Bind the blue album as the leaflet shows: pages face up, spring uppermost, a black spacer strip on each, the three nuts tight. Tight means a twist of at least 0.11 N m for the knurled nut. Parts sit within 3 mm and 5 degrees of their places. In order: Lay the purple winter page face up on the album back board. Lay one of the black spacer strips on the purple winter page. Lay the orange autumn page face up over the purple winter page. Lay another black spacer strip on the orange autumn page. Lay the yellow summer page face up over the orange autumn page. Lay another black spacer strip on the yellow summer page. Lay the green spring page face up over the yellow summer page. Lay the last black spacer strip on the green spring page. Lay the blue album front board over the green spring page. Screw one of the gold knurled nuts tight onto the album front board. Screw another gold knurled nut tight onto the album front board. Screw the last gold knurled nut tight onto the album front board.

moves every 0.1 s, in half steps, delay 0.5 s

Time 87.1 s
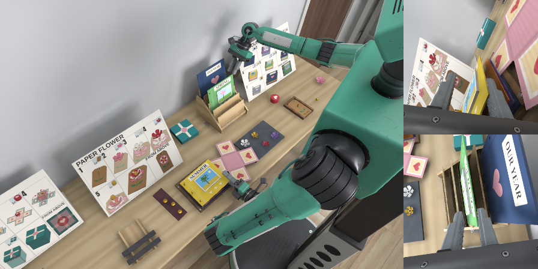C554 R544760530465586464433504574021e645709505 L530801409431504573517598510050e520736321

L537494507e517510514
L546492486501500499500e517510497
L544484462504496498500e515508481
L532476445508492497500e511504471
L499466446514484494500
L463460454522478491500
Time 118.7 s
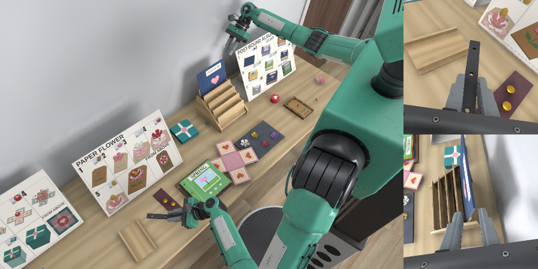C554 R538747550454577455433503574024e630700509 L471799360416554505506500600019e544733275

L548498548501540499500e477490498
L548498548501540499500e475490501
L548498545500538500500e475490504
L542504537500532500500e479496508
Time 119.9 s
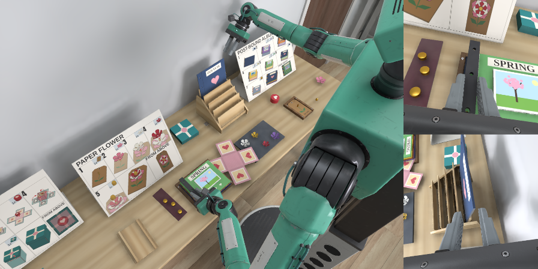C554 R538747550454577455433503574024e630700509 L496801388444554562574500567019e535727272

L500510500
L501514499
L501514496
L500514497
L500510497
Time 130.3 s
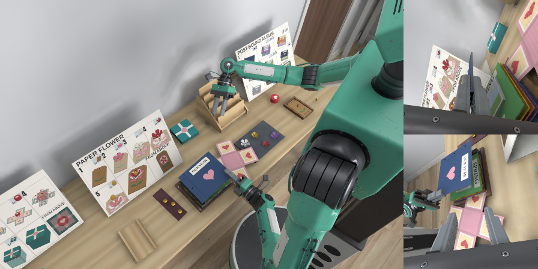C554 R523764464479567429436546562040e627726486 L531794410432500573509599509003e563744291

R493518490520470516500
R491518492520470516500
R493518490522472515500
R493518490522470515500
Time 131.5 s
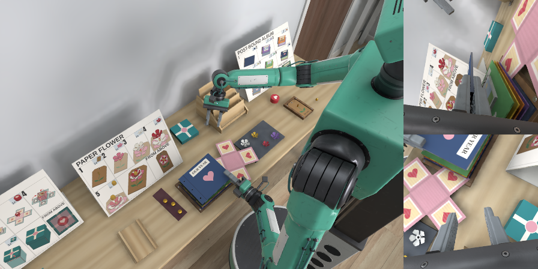C554 R518776459487588454401493516040e619723487 L531796410431500573510599509003e563745292

R493516490519466507500
R491516492517466505500
R493518490517464505500
R493518490517464505500
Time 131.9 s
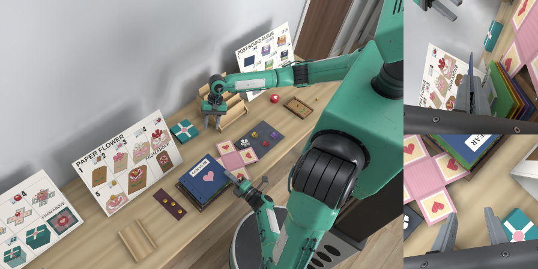C554 R516780457490593464401486491040e615722486 L531796410431501573510599509003e563744292

R493516490517464502500
R493518490517464502500
R491518489516464501500
R493518490516464501500
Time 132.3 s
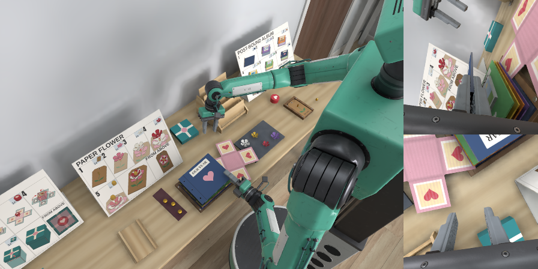C554 R514784455493596474408484464040e610720485 L531796410431500573510599509003e563745292

R491518489514464500500
R491518489514464500500
R490516490514466500500e470496480
R493514490513470498500e475498479
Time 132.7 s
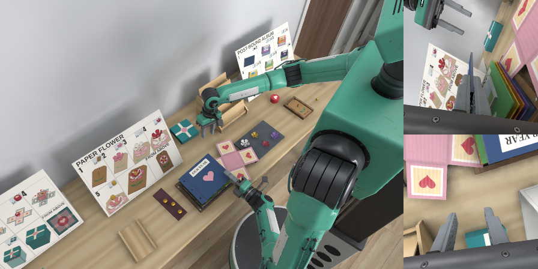C554 R512788453496599484421487440040e605718484 L531796410431500573510599509003e563745292

R496512493510478498500
R498506496504486498500
hold
hold
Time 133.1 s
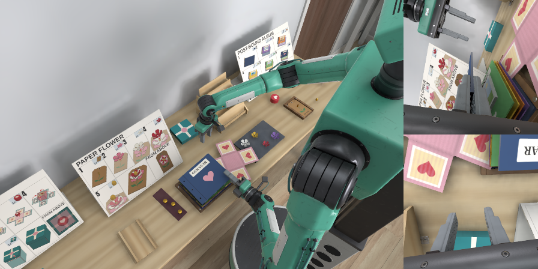C554 R510792451499600493437494422040e599716481 L531796410431500573510599509003e563745292

hold
hold
L503506500
L501514501
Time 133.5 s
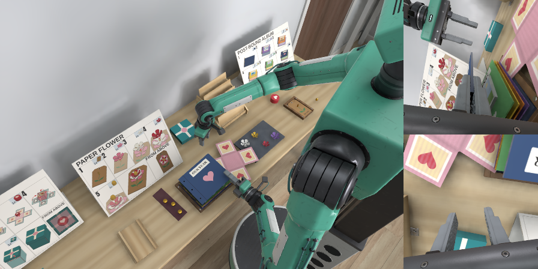C554 R509795450501600500452500412040e595716478 L531796409431500573510599509003e563744293

L501518501
L500516500
L501514499
L501512499
hold
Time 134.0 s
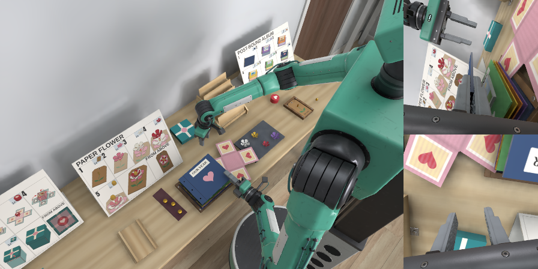C554 R509795449501600500452500412040e595716478 L531796410431501573510599509003e563745293

hold
hold
hold
L501498499500500500510
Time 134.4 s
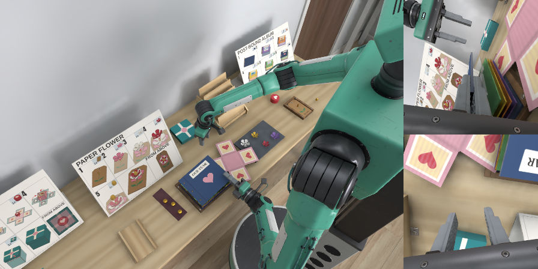C554 R509795450501600499452500412040e595716478 L531801410431500573510599509003e563745295

L501498499500500500509
hold
hold
L503500500501500501511
hold
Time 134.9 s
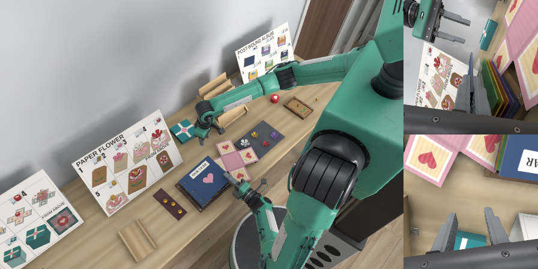C554 R509795450501600499452500412040e595716478 L531801410431500573510599509003e563745296

hold
hold
hold
hold
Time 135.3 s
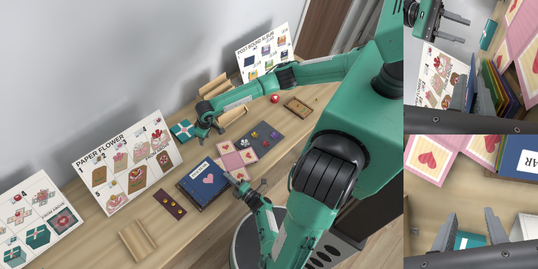C554 R509795450501600499452500412040e595716478 L531801410431500573510599509013e563745296

L504498501
L514498511
L529498516
L541496506
L549492486
L556484467
L551476455
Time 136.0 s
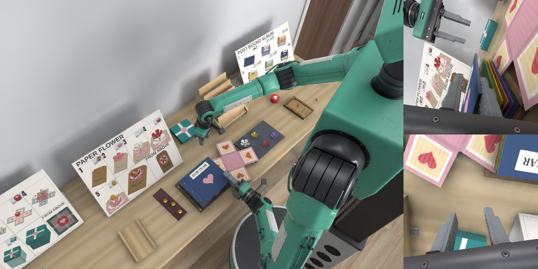C554 R509795449501600499452500412040e595716478 L531801410431500573510599509024e563746296

L534456450499500499500e508480442
L516442451497500497500e498474432
L500450456498500496500
L493470463500498497500
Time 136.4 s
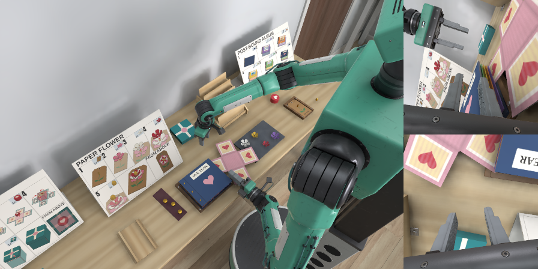C554 R509795450501600499452500412040e595716478 L538801411431500573510599509023e567746296

L495486479
L498494493500500500500
hold
hold
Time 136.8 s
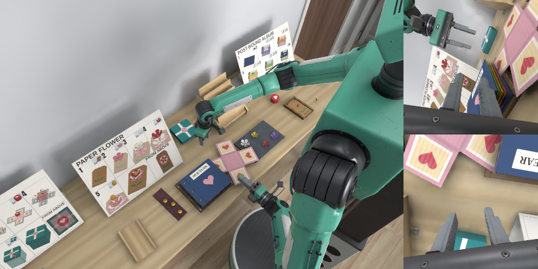C554 R509795449501600500452500412040e595716478 L546792401431502573511599508023e570742285

hold
hold
B500503501
B500513505
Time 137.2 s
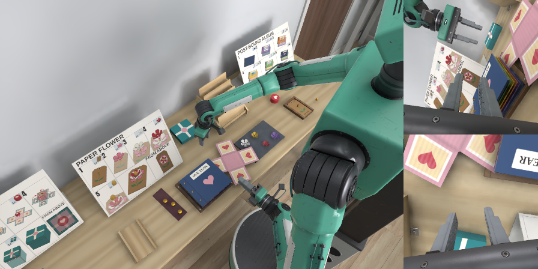C554 R509795449501600500452500412040e595716478 L545789396431503572513599508023e570739279

B499528510
B498541515
B498552520
B498560523
B498563524
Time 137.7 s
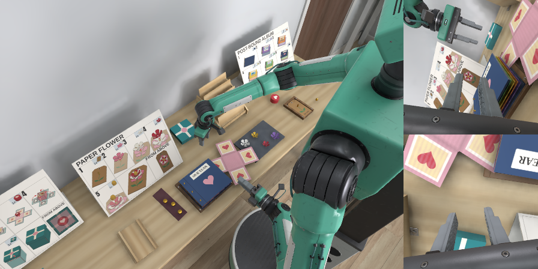C554 R509795449500600499452500412040e594716478 L545788396431503572513599507023e569739278

B497561523
B498556522
B498547518
B499536514
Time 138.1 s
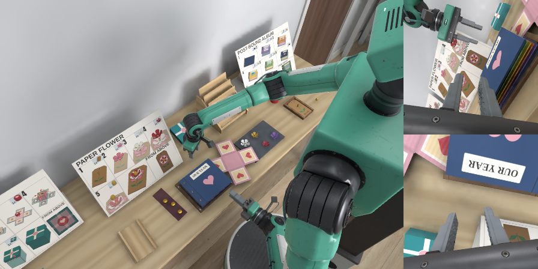C554 R497795432500600499455499410040e581716464 L535788381428503569512599508023e564739263

B499523509
hold
hold
hold
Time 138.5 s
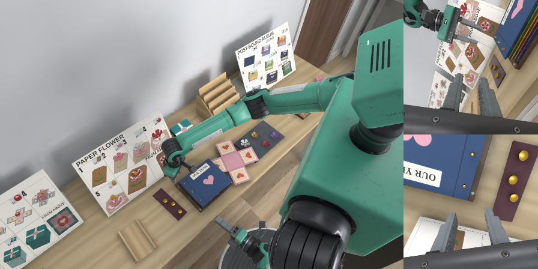C554 R477795402501600500462500408040e560716440 L519789353424503565512599509023e556739239

hold
hold
hold
hold
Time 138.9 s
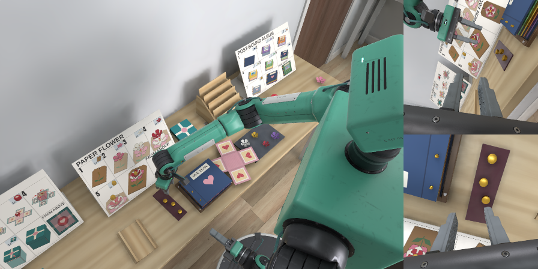C554 R470795389501600500464500407040e552716430 L513789342422503563512599509023e554739229

hold
hold
R507512493500496500500
R509528481500492500500
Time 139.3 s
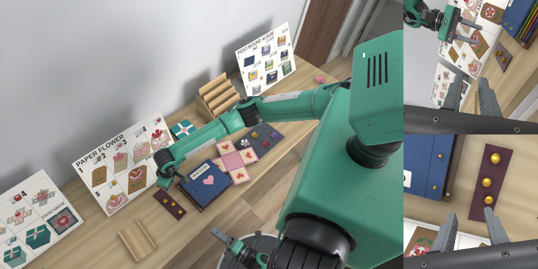C554 R471795390501600500464500407040e552716430 L513789342422503562512599509023e554739229

R515544470500488500500
R515550467501486501500
R515546470501488501500
R512532478499492501500
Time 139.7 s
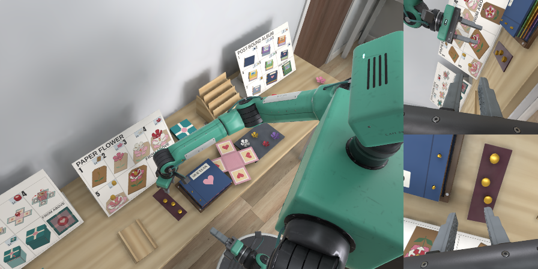C554 R471795390501600500464500407040e552716430 L513788342422503562512599509023e554739229

R508518488499496501500
R504506498500498500500
hold
hold
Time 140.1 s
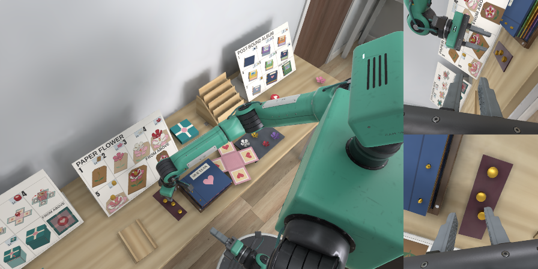C554 R473805384500600500473500404040e551719426 L513789342422503562512599509023e554739229

R500510492500500500487
R498522484
R500528483
R498526490
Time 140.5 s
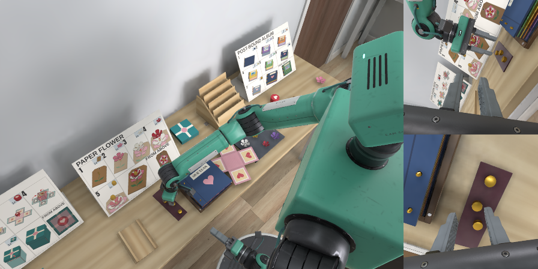C554 R474808382500600500476500403040e552720423 L513789342422503562512599509023e554739229

R500524494
R501522499
hold
hold
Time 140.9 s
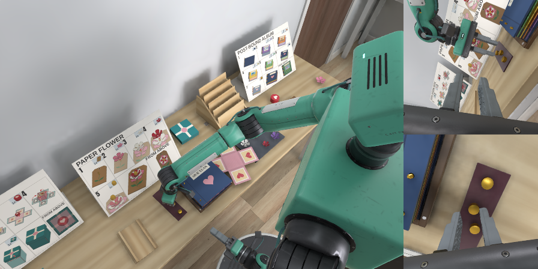C554 R474811380501600500476500403027e551721421 L513789342422503562512599509023e554739229

R503498500
R503500500501500501473
hold
hold
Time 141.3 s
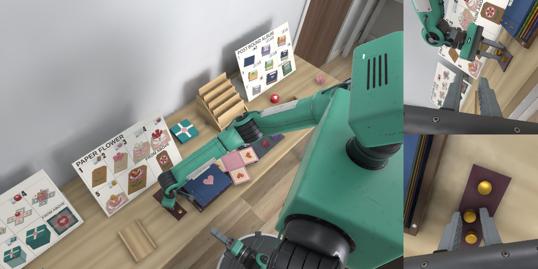C554 R474817379501600500476500403027e550722417 L513789342422503562512599509023e554739229

hold
R501488501
R503470500499498501500
R504448504499494501500e509492531
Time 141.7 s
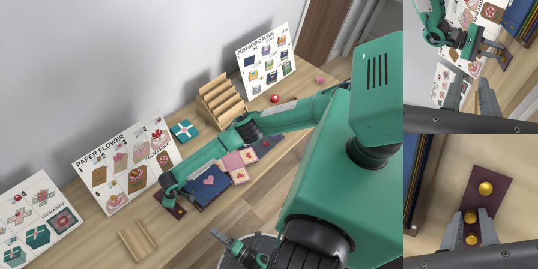C554 R474817379500600500476500403017e550722416 L513789342422503562512599509023e554739229

R509430511500490500500e511486544
R521428531499486499500e519480559
R538440558499480499500e535478577
R549454576500476500500e548478584
R552460576500478500500
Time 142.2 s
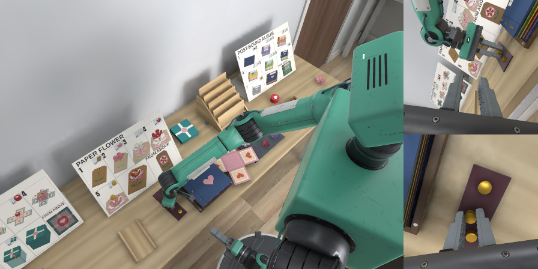C554 R474814379500600500476500403017e550722418 L513789342422503562512599509023e554739229

R541472561501482499500
R528492540500490497500
R516504521500494500500
R506504508500498500500
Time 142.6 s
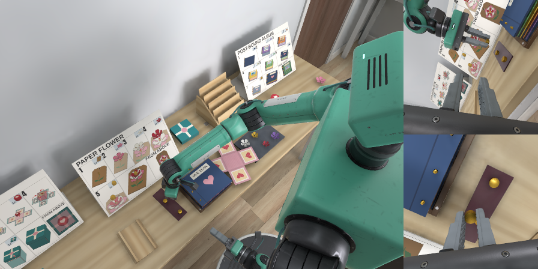C554 R477801385499600500486500401017e555718431 L513789342422503562512599509023e554739229

hold
hold
hold
R501516499
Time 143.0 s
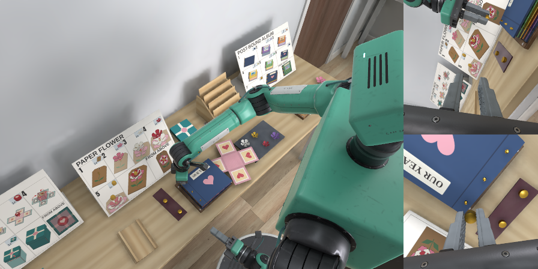C554 R485795398499600500499500400017e563714444 L514788342422503562512599509023e554739229

R500532500
R501538501
R501534501
R501526501
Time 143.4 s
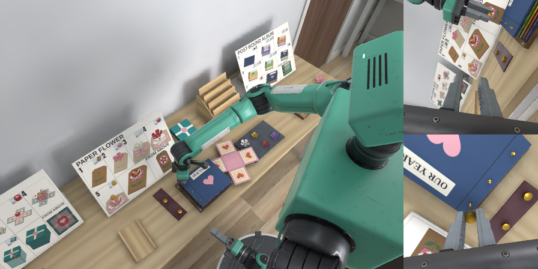C554 R486796400500600500500500400017e564714444 L513789342422503562512599509023e554739229

R500518500
hold
hold
R501500499500546500500e511518488
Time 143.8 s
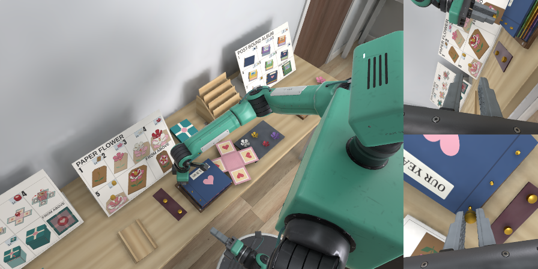C554 R485802400500600500500500400017e563715442 L513789342422503562512599509023e554739229

R501500499500594503500
R501500499500616503500
R501500499499618501500
R503500497499616501500e520532470
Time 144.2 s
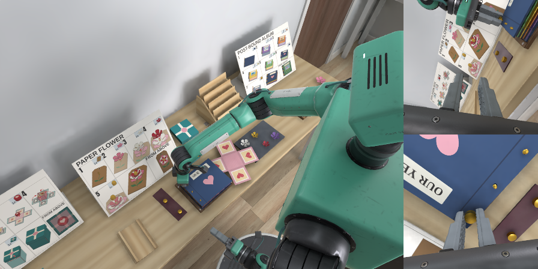C554 R485806400500600500500500400017e563717440 L514788342422503562512599509023e554739229

R501500496499616501500
R500500497499616501500
R500500497499618501500e517534464
R500500497500616503500
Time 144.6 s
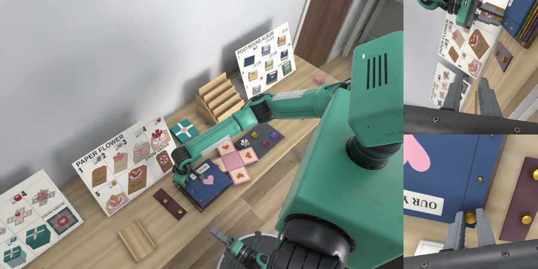C554 R485806400499600500449500414017e566721438 L513788342422503562512599509023e554739229

R501500499501618501500
R501500499500616503500e508516477
R501500499500616503500e501504493
R501500499499616501500e499498501
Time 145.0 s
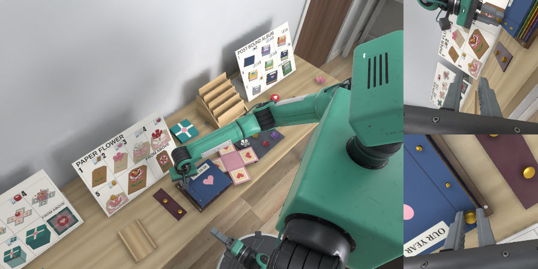C554 R486806400500600500402500479017e570727432 L513789342422503562512599509023e554739229

R501500499499618501500e499500499
R501500499500616503500e500502497
R501500499501616501500e497500500
R501498499500618500500e496498502
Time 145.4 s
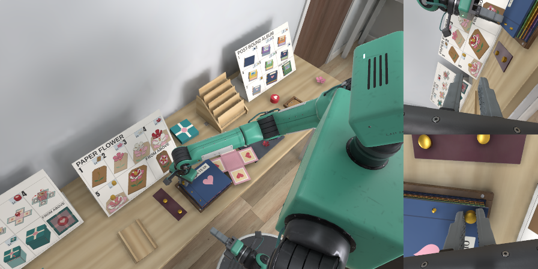C554 R486806400500600500420500559017e573733426 L513788342422503562512599509023e554739229

R501498499499616501500e499500499
R501498499500616503500e500502497
R501498499500616503500e498502496
R501498499499618501500e500502494
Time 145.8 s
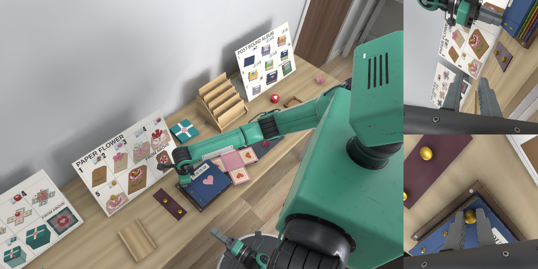C554 R486806400500600500490500599017e573733426 L513789342422503562512599509023e554739229

R501498499499616501500e498502496
R503498500499616501500e497500500
R503498500499616501500e496498502
R503498500499618501500e501504493
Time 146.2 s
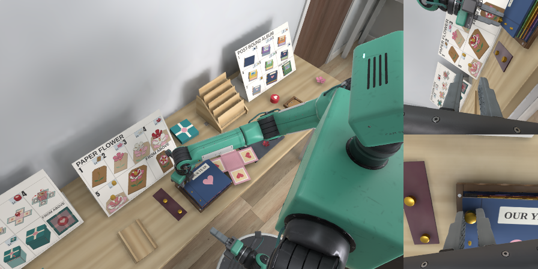C554 R486806400499600500567500574017e574733426 L513789342422503562512599509023e554739229

R501498499500610500510
R501498499500572500508
R501498499500522500500
R501500501501462501500
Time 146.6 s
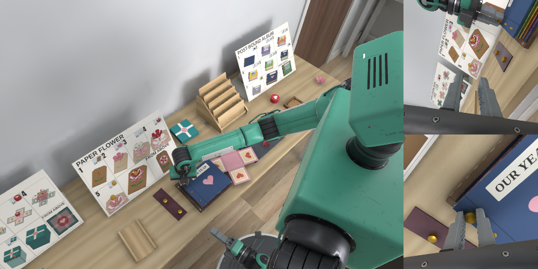C554 R485806400500600500600500500017e574733425 L513789342422503562512599509023e554739229

R501500501500416500500
R503498503500396500500
R501496501500392500500
R503498500501392499500
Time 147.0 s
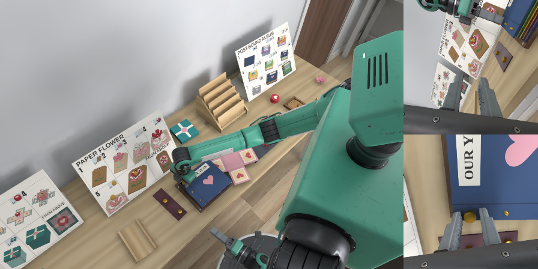C554 R485806399500600499575500434025e575735422 L513788342422503562512599509023e554739229

R501498499501392499500
R503498500499392499500
R503498500499394499500
R503498500500392500500
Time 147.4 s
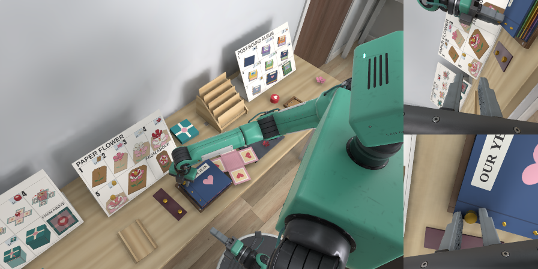C554 R485806400500600500597500475025e573732427 L513789342422503562512599509023e554739229

R501498499500392500500
R501498501499392499500
R501498501499394499500
R501498501500392500500
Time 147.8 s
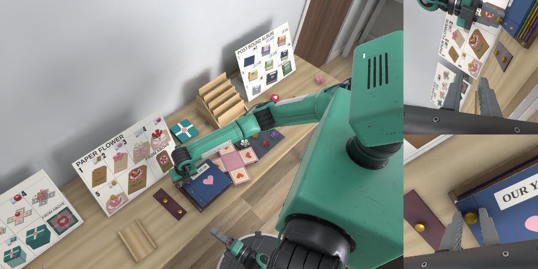C554 R485806400500600501591500542025e569726434 L513788342422503562512599509023e554739229

R503498500500392500500
R501498499500394500500
R501498499501394499500
R501496499501392499500
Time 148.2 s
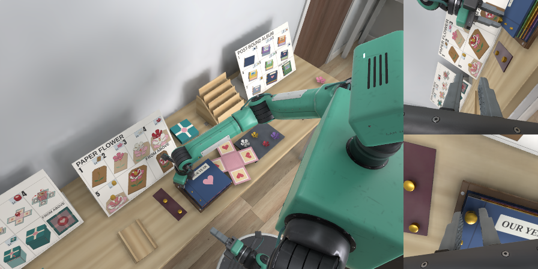C554 R485806400500600500526500597025e565720439 L513788342422503562512599509023e554739229

R501498499499392499500
R503498500499392499500
R501498501500392500500
R501498499500392500500
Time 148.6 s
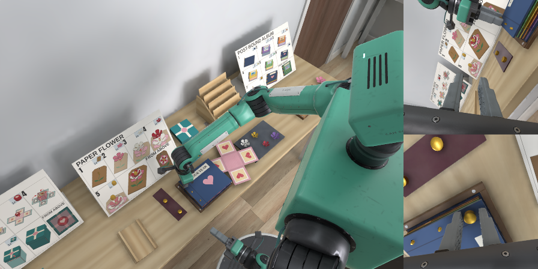C554 R486806400500600500459500591025e561714442 L513789342422503562512599509023e554739229

R501498499501392499500
R503498500501392499500
R503498500500392497500
R501498501499392499500
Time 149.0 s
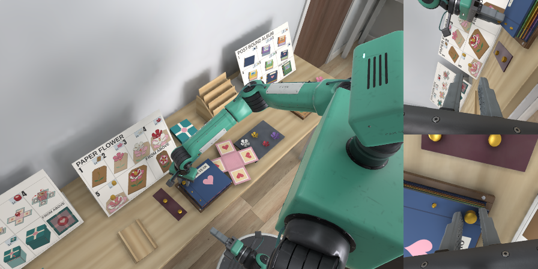C554 R485806400500600500404500527025e557708444 L513789342422503562512599509023e554739229

R501498501499392499500
R501496501500392500500
R501498499501398499500
R501498499501436499500
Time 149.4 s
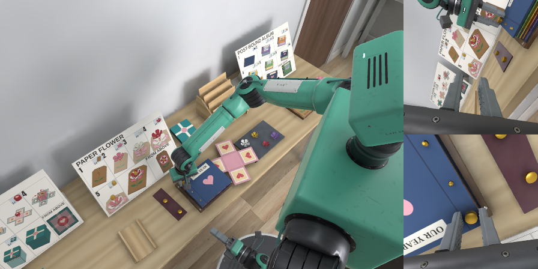C554 R486806400499600500412499452025e553703445 L513789342422503562512599509023e554739229

R501498499500474500500
hold
hold
R501498499500500500475
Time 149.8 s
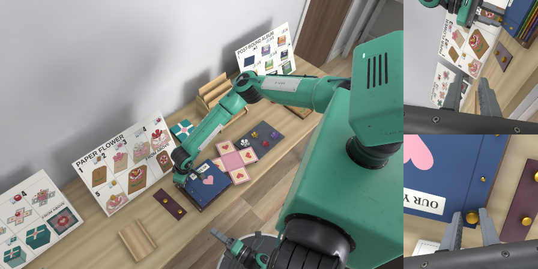C554 R486806400499600500471499404025e549699446 L513789342422503562512599509023e554739229

R500500497500508500500
R501500499500548500500
R500500500501590501500
R501500499501612501500
